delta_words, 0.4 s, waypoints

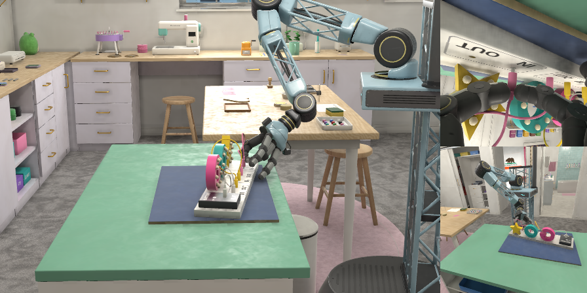R 81 584 2095, -75 59 -31, 42 6 -91, 4, tips 0 -16 159, 30 94 176, 0 10 161, -30 95 176. Camera 1445, 0 25 97, 100 1 0

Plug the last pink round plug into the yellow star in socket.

R right 1 down 4 tipnear 1 tipright 1 close 4t500523484i500501500m500466472r500500500
